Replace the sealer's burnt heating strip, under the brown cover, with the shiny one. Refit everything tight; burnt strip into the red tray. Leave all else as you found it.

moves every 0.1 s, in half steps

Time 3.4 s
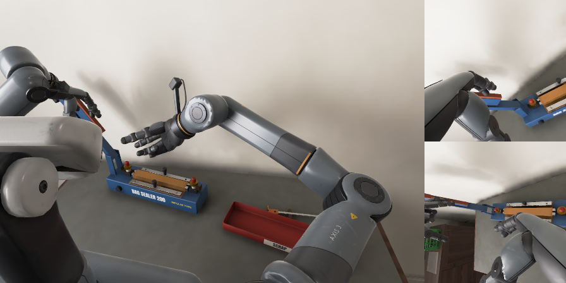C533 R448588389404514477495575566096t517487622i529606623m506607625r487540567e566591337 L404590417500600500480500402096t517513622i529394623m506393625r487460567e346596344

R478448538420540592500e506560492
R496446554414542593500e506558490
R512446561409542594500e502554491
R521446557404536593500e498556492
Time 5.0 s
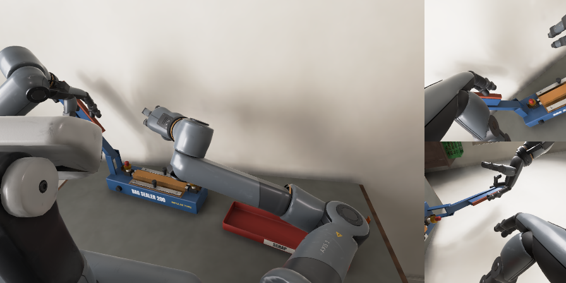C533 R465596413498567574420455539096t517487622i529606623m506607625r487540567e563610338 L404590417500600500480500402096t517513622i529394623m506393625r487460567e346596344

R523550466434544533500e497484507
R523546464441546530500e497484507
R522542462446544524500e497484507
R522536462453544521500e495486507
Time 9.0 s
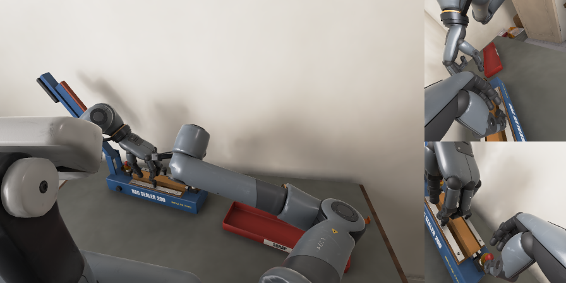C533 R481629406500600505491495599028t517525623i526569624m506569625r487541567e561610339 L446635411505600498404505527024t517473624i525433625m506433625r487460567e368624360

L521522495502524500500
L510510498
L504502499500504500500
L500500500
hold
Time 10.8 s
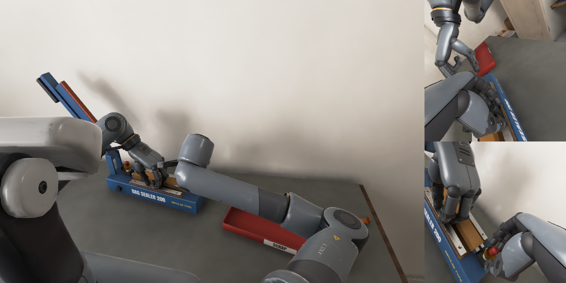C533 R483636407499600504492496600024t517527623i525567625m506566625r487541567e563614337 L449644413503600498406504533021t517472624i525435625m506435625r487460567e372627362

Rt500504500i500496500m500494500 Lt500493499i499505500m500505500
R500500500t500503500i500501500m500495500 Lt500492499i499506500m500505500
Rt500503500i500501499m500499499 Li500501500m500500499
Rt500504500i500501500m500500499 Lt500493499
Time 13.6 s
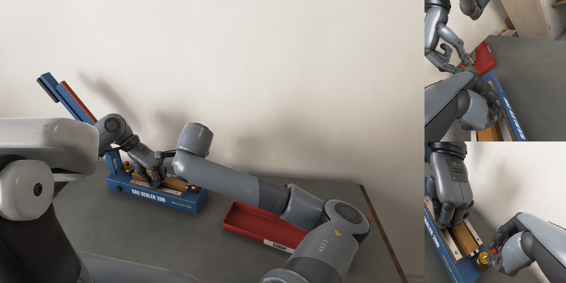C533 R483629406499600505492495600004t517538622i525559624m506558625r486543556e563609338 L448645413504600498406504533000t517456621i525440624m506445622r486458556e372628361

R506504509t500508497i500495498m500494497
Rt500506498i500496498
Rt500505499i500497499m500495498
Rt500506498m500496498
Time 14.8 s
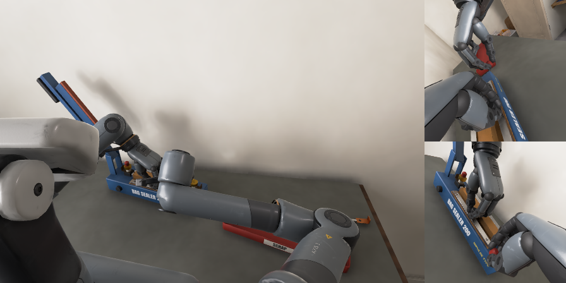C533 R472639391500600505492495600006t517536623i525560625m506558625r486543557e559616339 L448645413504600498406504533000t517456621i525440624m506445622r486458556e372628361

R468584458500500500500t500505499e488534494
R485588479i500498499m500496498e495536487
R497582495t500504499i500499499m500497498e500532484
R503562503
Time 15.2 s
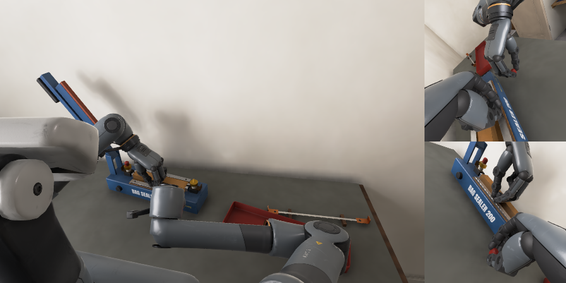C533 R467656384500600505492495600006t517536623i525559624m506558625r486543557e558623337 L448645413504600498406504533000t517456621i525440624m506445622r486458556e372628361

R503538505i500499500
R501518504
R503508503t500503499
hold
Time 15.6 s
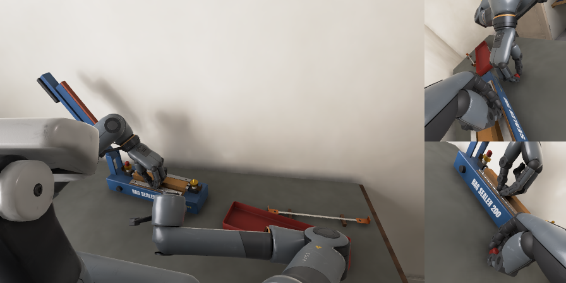C533 R467660384500600506492494599006t517537622i525560625m506559625r486543557e558625335 L448645413504600498406504533000t517456621i525440624m506445622r486458556e372628361

Rt500504499i500497499m500495498
Rt500505499 L504534499
Rr500500499
hold
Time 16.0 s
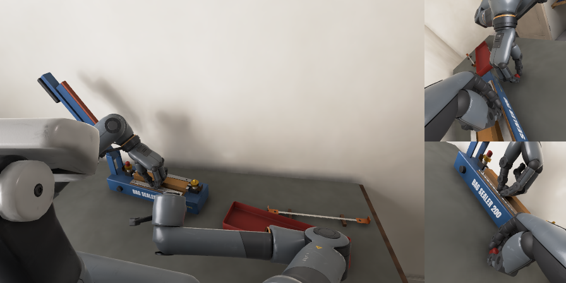C533 R467660384500600505492495599006t517537622i525560624m506559625r486543557e558625335 L449645413504600498406504533000t517456621i525439624m506445622r486458556e372628362

hold
Rt500504499m500496499 Lt504474486i499517494m500508495r500499500
Rt500501500i500499500m500499500 Lt504477489i499516495m500506496
Rt500499500i500501500m500501500 Lt504479490i499515496
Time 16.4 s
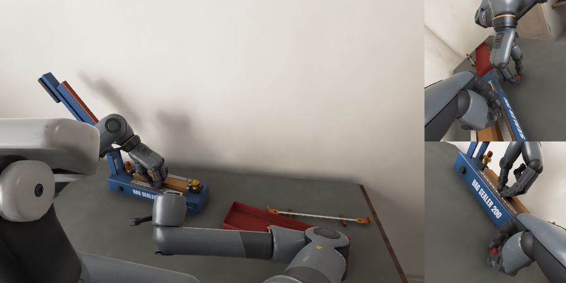C533 R468660384499600505492495600006t517537623i525560625m506559625r486543556e558625335 L449645412504600498406505533000t517456621i525439624m506445622r486457556e372628362

Rt500498500i500501500 Lt503480491i499514496m500505497
Rt500497500i500502500m500502499 Lt503481491i499513496
Rt500496500i500502500m500502499 Lt503482492m500504497
Rt500492501i501506500m500507500r500499502
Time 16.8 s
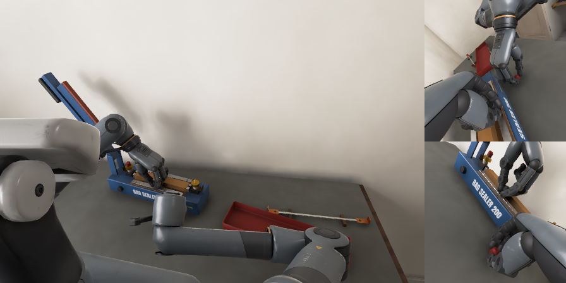C533 R468661384499600505492495600010t517536622i525563625m506562625r486543556e558625335 L449645412504600498406505533000t517456621i525439624m506444622r486457556e372628361

Rt500490502i501506500m500507500r500499505 Lt503483492
Rt499488502i500504500m500504500r500498507 Li499512496
Rt499487502i500501500r500498506 Lt503483493
R501506504t499487502i500499500r500499505
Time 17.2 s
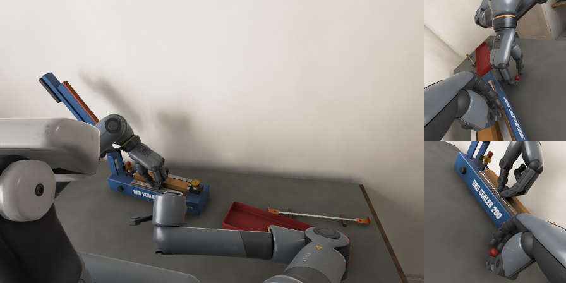C533 R468660385499600506492494600021t517530623i525567625m506567625r487540564e558625335 L449645412504600498406505533000t517455621i525439624m506444622r486457556e372628361

R501498504t499488502
R501484504t500496501i500498500m500497500r500500503
R501456504t500505500i500495500m500495500
R501432504t500508500m500495500r500500501
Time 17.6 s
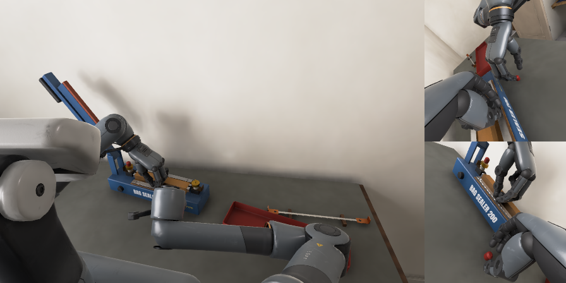C533 R468654384500600505492495600022t517526624i525564625m506564625r487540567e558624336 L449645412504600498406505533000t517455621i525438624m506444622r486457556e372628361

R501414504t500507500i500495500m500495500e493460524
R502406508t500506500
R508406519t500503499i500499500
R518414533t501510497i500495499m500495498r500500498
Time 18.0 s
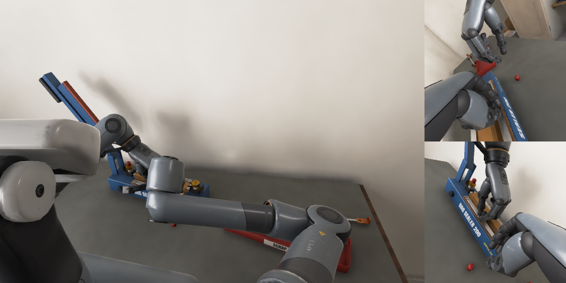C533 R469633386500600505491495599011t517532624i525561625m506560625r487540567e557615341 L449645412504600498406505533000t517455621i525438624m506444622r486457556e372628362

R535442556t500503499i500499499m500498499r500500499
R550472577498500500500t501509497i500496498m500496498r500500498
R559492587t501513496i500494498m500495498r500500497
R556504584498500502500t501514495i499493498m500494497e521492485
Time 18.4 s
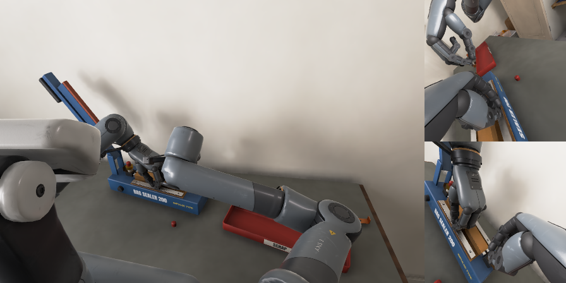C533 R479627401499600504491496600000t518544620i524555623m506554622r487540564e560611340 L449645412504600498406505533000t517455621i525438624m506444622r486457556e372628362

R541530563m500495498r500500497e513504487
R522554536t499490504i500504502m500506503r500500504e509518486
R510554516r500500504
R504538509
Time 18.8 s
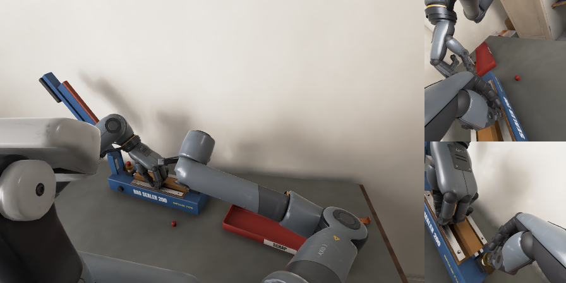C533 R483636408499600504491496600005t517537623i525558625m506558624r487540566e562613337 L449645412504600498406505533000t517455621i525438624m506444622r486457556e372628361

R499526506t500495501
R499520504i500501500
R499522504
R501526504
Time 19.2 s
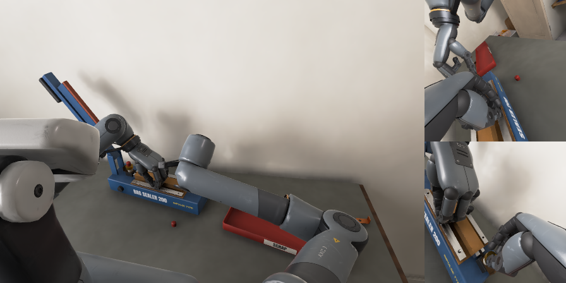C533 R483637408499600505492494599009t516534623i525560625m506559624r487540566e562615337 L449645412504600499406504533000t517455621i525438624m506444622r486457556e372628361

R501528504m500502501
hold
Rt501499500 L498526500
L498518500
L498508500
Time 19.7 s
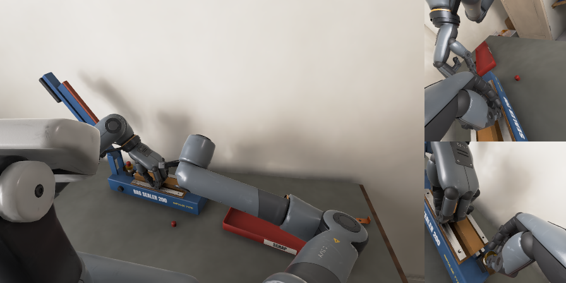C533 R483637408498600505492495599009t516534623i525560625m506558624r487540566e562615337 L449645412504600498406504533000t517455621i525438624m506444622r486457556e372628362

Rt501500501m500503502 L498498500
Rt501503499i500497499m500501500 L498486500
Rt502509497i500495498m500498499r500500498 L498476500
Rt502515495i499492497m500495498r500500497 L498468500m500505497
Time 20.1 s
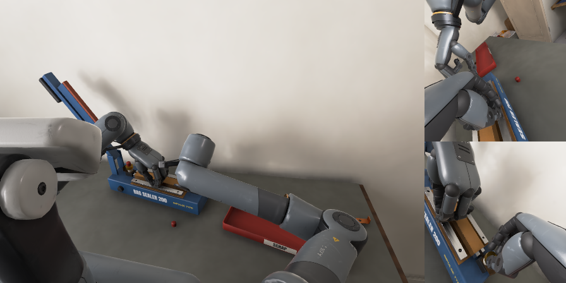C533 R483637408498600505492495600008t516534623i524557624m506558623r487540566e562615337 L449642412503600498406504533000t517455622i525438624m506443622r486457556e372627362

Rt502516495i499493498m500494498 L501482504t503484493
Rt503519494i499493498m500494498r500500497 L501492506
Rr500500497
Rt503516495i500495498m500497499
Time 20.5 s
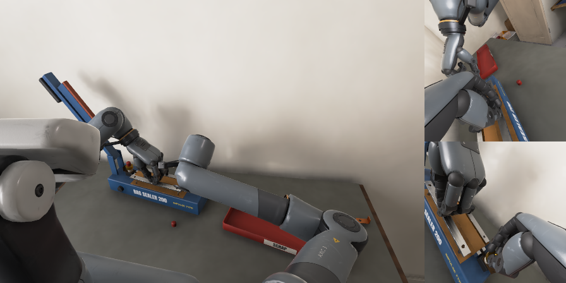C533 R483637407498600504491495600002t515536622i524554623m506554622r487540562e562615337 L449639412504600498406504533000t517455622i525438624m506443622r486457556e372626363

Rt503512497i500497499m500499500r500500497
Rt503508498i500499499m500501500
Rt502505499i500501500m500502501r500501497
Rt502503499i500502500m500503501 L502506508
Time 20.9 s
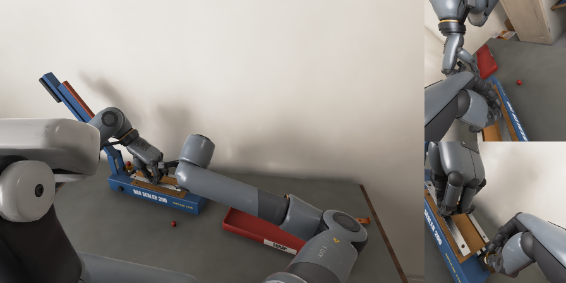C533 R483637407498600504491495600003t515536622i524555623m506555622r487540559e562615337 L449639412504600498406504533000t517455622i525438624m506443622r486457556e372626363

Rt502501500r500501499 L501508512
Rm500503501 L501508512
Rt502505499i500499500m500501501r500501501
Rt502509498i500497499m500499500r500501500
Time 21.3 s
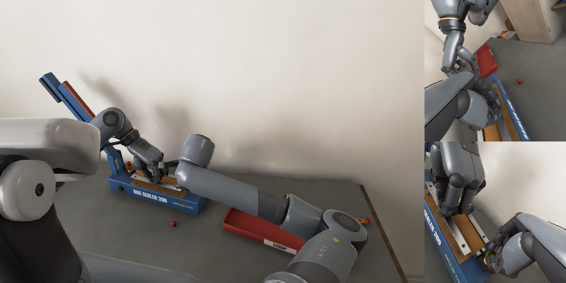C533 R483637408498600505491495600005t516535622i524556623m506556623r487542558e562615337 L449640413504600498406504533000t517455622i525438624m506443622r486457556e373626363

Rt503513496i500496498m500497499
Ri500497499r500501499
Rt503511497m500499500r500501498 L501498506t502487494i499511497m500503498
L501488506t502489495m500502499
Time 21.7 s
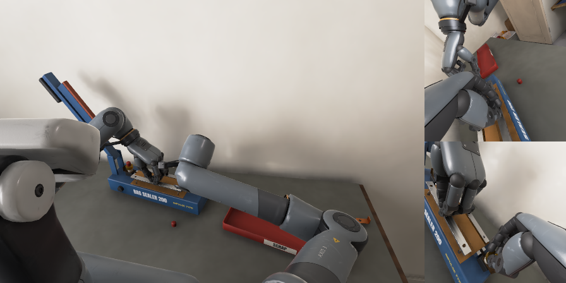C533 R483637408498600504491495600003t515536622i524555623m506555622r486543558e562615337 L449639413504600498406504533000t517455622i525438624m506443622r486457556e373626363

Rt503510498 L494488493t502491496i499509498m500501499
Rt502508498i500499500 L484500473t502492497
Rt502507499m500501501 L473518453t501492497i499508498m500500499
Rt502505499i500501500m500502501 L465534436500498498500t501492497m500499500
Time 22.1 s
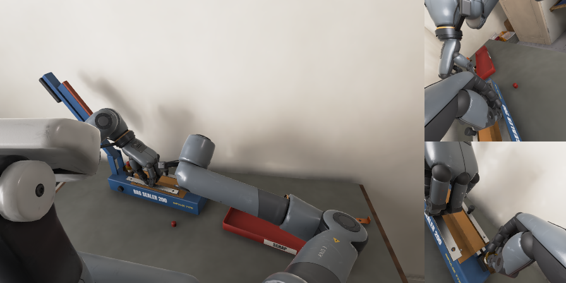C533 R483637408498600504491495600003t515535622i524555623m506555622r486543556e562615337 L446639406504600498406504533000t517456622i525439624m506443623r486457556e368627359

Rt502504499 L461544427t501492497i499507498
Rt502502500i500502501m500503501r500499501 L461546427498498500500
Rr500499502 L461546427498498500500t501493497
Rt502504499m500502501 L461546427
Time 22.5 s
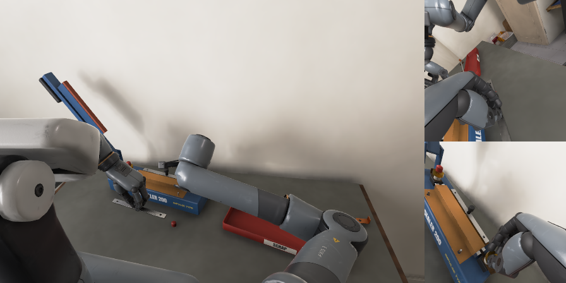C533 R483637408498600505491495600005t516535622i524557624m506556623r486542557e562615337 L438648389505600499405505532000t517456622i525438624m506443623r486457556e355632343

L468548440
L479554464
L491552486498500500500
Rt502506499i500498499r500500499 L498538498t501495498i500505499m500498501
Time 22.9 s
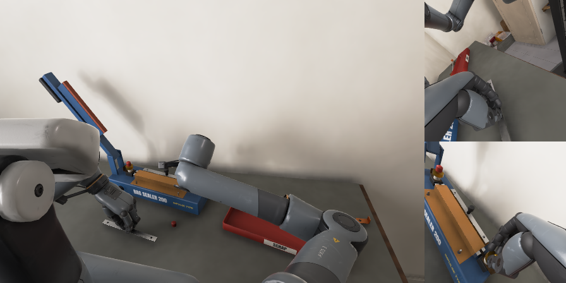C533 R483637408498600505491495600005t516535622i524557624m506556623r487542558e562615337 L433658379505600499405505532000t517456622i525438624m506443623r486457556e349634330

Rt502508498m500499500 L501522504t501497499m500497501
Rt502509498i500497499 L501510506
Rr500501499 Lm500498500
Rt502509498 Lt501495498m500499500
Lt501494498i499507498
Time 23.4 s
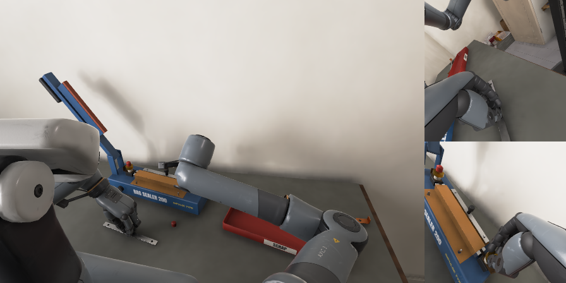C533 R483637407498600505491495600003t515536622i524555623m506555622r486543557e562615337 L433660379505600499405505532000t517456622i525438624m506442623r486457556e349634329

Rt502507498i500500499m500501500
Rt502502500i500504500m500504501r500498504
Rt501496501i501508501m500508502r500500506
Rt501493502i501509502m500509503r500497508
Rt501492501m500509502r500498507
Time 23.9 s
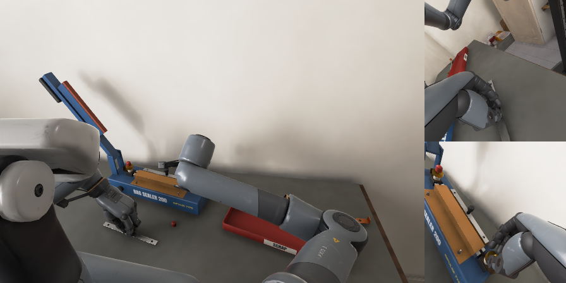C533 R483637408498600505492495600011t516534622i525563625m506560623r487541564e562615337 L433660379505600499405505532000t517456622i525438624m506442623r486457556e349634329

Rt502492502m500508503r500499504
Rt502492502m500504501r500500502
Rm500499500 L501504506
Rt502492503 Lt500497499i500504499m500499500
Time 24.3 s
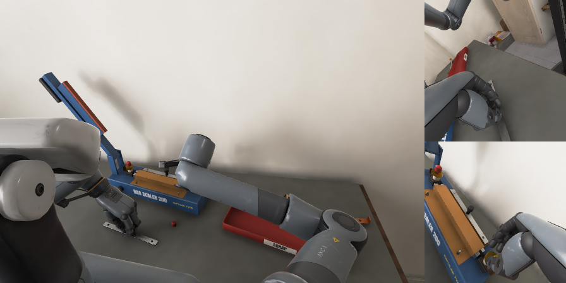C533 R483637408498600505492495600016t516532622i525564625m506566625r487540567e562615337 L433660379504600499405505532000t517456622i525438624m506442623r486457556e349634329

Rt502491503 Lt500500499i500501500m500499500
R500526500 Lt500501500i500499500
Rt503490502 Lt500502500i500498500m500498500
L499502504t500503500i500497500m500496500
Rt503489502 Lt500504500i500496500m500495500
L501502504t499512502i500495500m500492501r500502504
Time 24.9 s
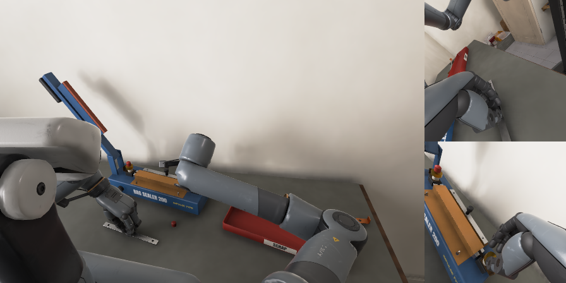C533 R484637409498600505492495600017t517531623i525564625m506565625r487540567e562615337 L433660379505600498405505532004t517458621i525434624m506440623r486457556e349634329

Rt502488503 Lt499516503i500495501m500492502r500503506
Lt499518503m500492502r500503506
Lt500516502i500500501m500497501r500501506
R498520498t502483502i500503500m500503500 L497500505t500519501i500498499m500497500
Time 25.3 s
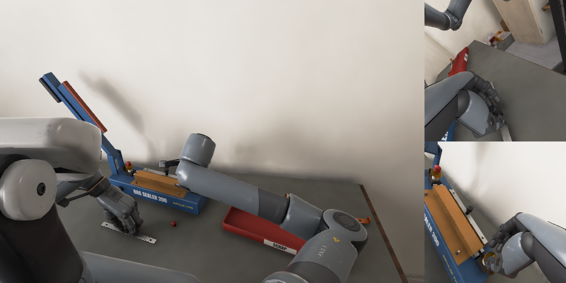C533 R484637409498600505492495600016t517532623i525564625m506565625r487540567e562615337 L433659379505600499405505532023t517470623i526430625m506431625r487460563e350634329

R498510498t502482502 L497490503t500517501i500500499m500499500r500500503
R494494501t502481502 L498470502t500513501i500501500r500500502
R491466506502496500500t500494500 L500446502t500498500m500501500
R478462513502486500500t498507499 L498442511502492500500t500491500i500501500
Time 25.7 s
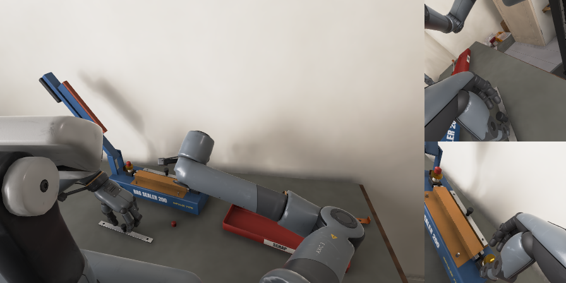C533 R483634409499600504490496599036t519514625i525567625m506567625r487540567e561613338 L433653380505600498405505532039t517486624i526430625m506430625r487460566e349633331

R461486525500474500500t498511499 L496456528502482500500
R449506538500466500500t498509499 L493470543502472500500t500494500
R444510541500462502500 L491478553502466502500
R445510539500462502500 L492480555502466502500
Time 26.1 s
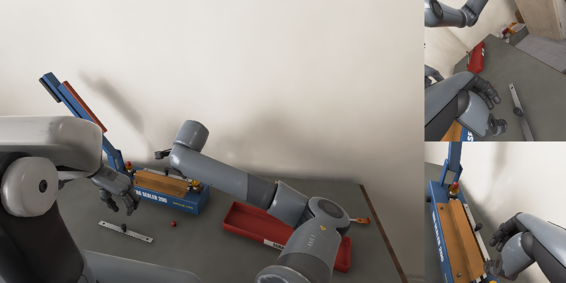C533 R472634416498600503468496595026t517525624i525567625m506568625r487540567e555612343 L431645388504600501401504513029t517476624i526431624m506431624r487460567e349630334

R445508539502462502500 L492480555502466502500
R445510539502464502500 L492482555504464501500
R445510539500464502500 L490482556504464501500
R456514532500470500500 L490482556504464501500
